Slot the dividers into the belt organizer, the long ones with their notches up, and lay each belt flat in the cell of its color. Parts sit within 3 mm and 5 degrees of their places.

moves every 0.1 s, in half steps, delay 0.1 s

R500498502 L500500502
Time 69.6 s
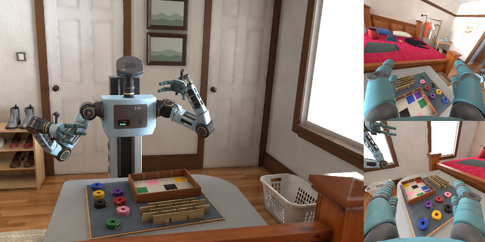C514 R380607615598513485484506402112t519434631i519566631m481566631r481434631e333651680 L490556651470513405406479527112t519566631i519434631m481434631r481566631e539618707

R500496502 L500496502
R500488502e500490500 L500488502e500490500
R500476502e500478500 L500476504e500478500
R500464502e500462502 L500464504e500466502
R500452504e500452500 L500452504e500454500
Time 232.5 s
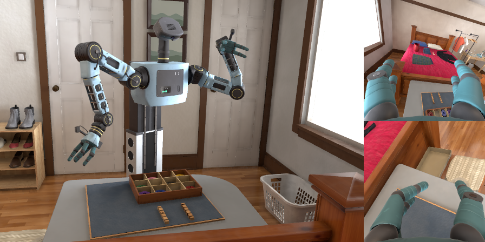C514 R394625578465571439437530572051t518500627i519567630m481592615r481472631e398510608 L564502663512513402403479485112t519566631i519434631m481434631r481566631e586564734

R623542532509480495500
R625542531513478492500
R625544531515476492500
R623544532519476490500
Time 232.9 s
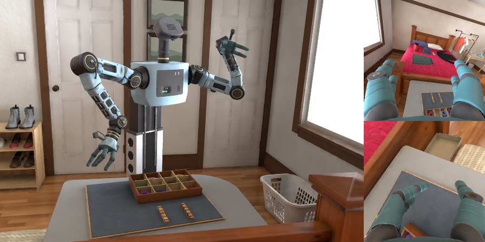C514 R418634584476577441429527564051t518500627i519567630m481592615r481472631e392527605 L564502663512513402403479485112t519566631i519434631m481434631r481566631e586564734

R623546532523476487500
R620548530527474487500
R620550528530474484500
R616550526532472484500
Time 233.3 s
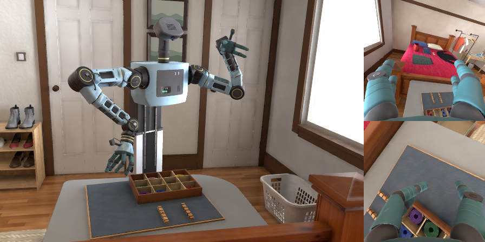C514 R439642589489586450422523558051t518500627i519567630m481592615r481472631e389544605 L564502663512513402403479485112t519566631i519434631m481434631r481566631e586564734

R612548525536474482500
R602546524536474484500
R595546521538474481500
R591544519538476483500
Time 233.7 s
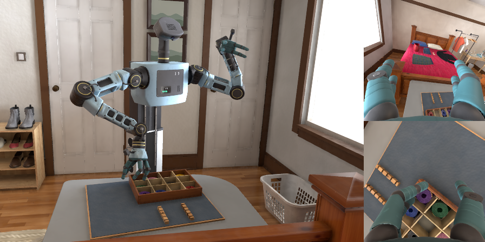C514 R455649592501594466416519551051t518500627i519567630m481592615r481472631e389556607 L564502663512513402403479485112t519566631i519434631m481434631r481566631e586564734

R585542518538478483500
R574534515532480484500
R556526513525484487500
R535516510515490490500
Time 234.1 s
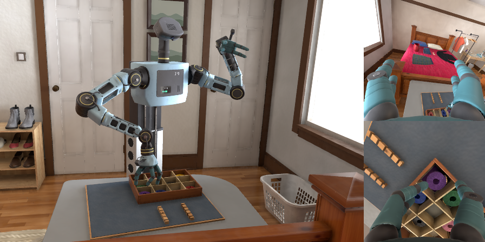C514 R470657596514598489412517544051t518500627i519567630m481592615r481472631e394570609 L565502663512513402403479485112t519566631i519434631m481434631r481566631e586564734

hold
hold
hold
hold
hold
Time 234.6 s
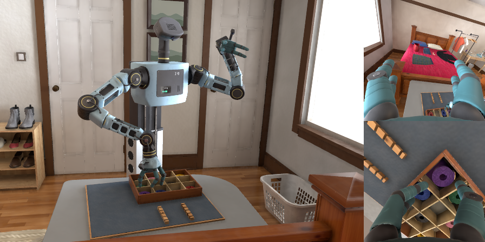C514 R472658596516598492411518542051t518500627i519567630m481592615r481472631e395572609 L564502663512513402403479485112t519566631i519434631m481434631r481566631e586564734

hold
R498498500
hold
R496500500
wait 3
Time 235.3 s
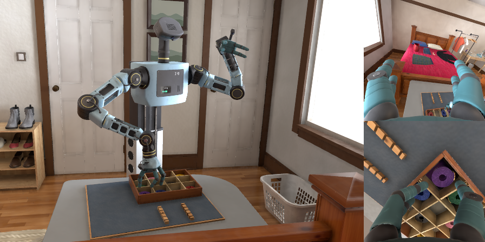C514 R472658596516598492411518542051t518500627i519567630m481592615r481472631e394571609 L564502663512513402403479486112t519566631i519434631m481434631r481566631e586564734

hold
R500502502
R500508502
R500512502
R500514502
R500514502500500502500
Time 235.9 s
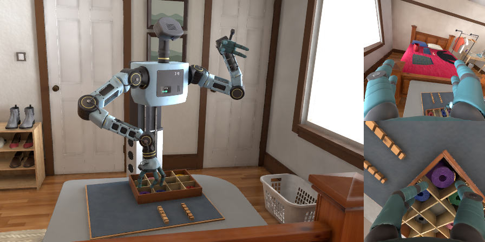C514 R472660596516598492411518542051t518500627i519567630m481592615r481472631e395573610 L564502663512513402403479486112t519566631i519434631m481434631r481566631e586564734

R500514502
R500512502
R498512502
R496512502
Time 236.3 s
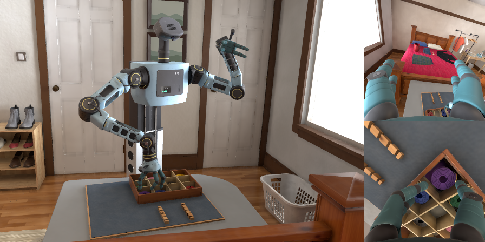C514 R472662596515599492411517542051t518500627i519567630m481592615r481472631e396574610 L564502663512513402403479485112t519566631i519434631m481434631r481566631e586564734

R494514503
R495512505
R497512504
R498508502
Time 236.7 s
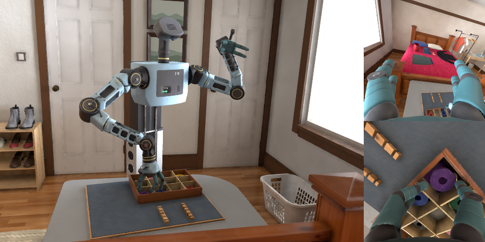C514 R472664597515599492411517543051t518500627i519567630m481592615r481472631e396575611 L564502663512513402403479486112t519566631i519434631m481434631r481566631e586564734

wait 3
R500500502
hold
R502500500
Ri500500501
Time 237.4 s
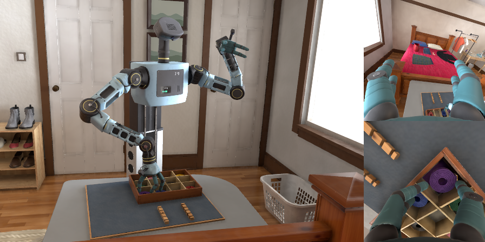C514 R472665597515599492411517543051t518500627i519567630m481592615r481472631e396576611 L564502663512513402403479486112t519566631i519434631m481434631r481566631e586564734

R502500500i500498502
Ri500496503
Ri500495502
R500498500i500494502
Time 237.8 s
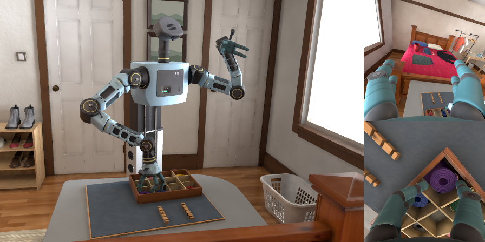C514 R472665596515599492411517543052t518500627i519568631m481592615r481472631e396576611 L564502663512513402403479486112t519566631i519434631m481434631r481566631e586564734

R500490500i500498500
R500478502i500501499
R498462502i500502498
R498454502i500502499
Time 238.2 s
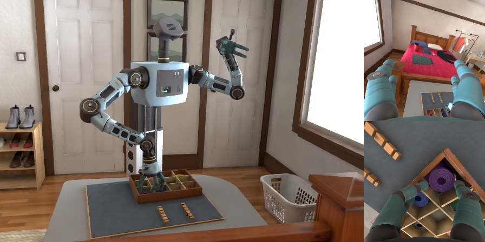C514 R472663596515599492411517543050t518500627i519566631m481592615r481472631e396574610 L565502663512513402403479485112t519566631i519434631m481434631r481566631e586564734

R498464502
hold
R500492502
hold
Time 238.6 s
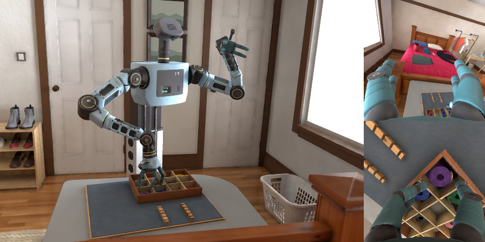C514 R472658596515599492411517542051t518500627i519568630m481592615r481472631e395572609 L564502663512513402403479486112t519566631i519434631m481434631r481566631e586564734

hold
hold
R490472497498500500500
R477446493494500503500
R447434480487498510500
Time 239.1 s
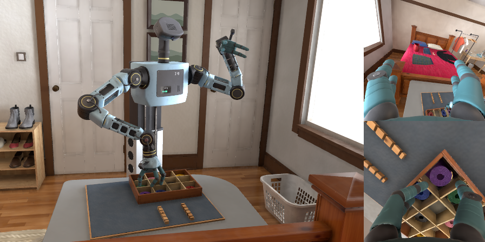C514 R471656596515599492411517542051t518500627i519568630m481592615r481472631e393568608 L565502663512513402403479486112t519566631i519434631m481434631r481566631e586564734

R418442468478496517500
R394458458470496522500
R382472454469496524500
R377480452467496526500
